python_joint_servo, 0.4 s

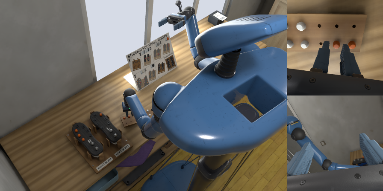R joints 17 47 80 117 -110 148, 565 -167 1445, -26 96 13, 93 29 -24, 94. L joints -12 14 72 0 -87 -11, 512 126 853, 0 0 -100, 39 92 0, 25. Torso joints 809. Base. Camera -356 683 2388, 49 -38 -79, -57 -82 4
right.servo_j([0.294, 0.827, 1.393, 2.036, -1.921, 2.588])
right.gripper.move(0.094)
left.servo_j([-0.205, 0.252, 1.264, 0.000, -1.517, -0.192])
left.gripper.move(0.025)
torso.move(0.809)
base.move(0.000, 0.000, 0.000)

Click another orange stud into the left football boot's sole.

left.servo_j([-0.203, 0.259, 1.236, -0.001, -1.497, -0.195])
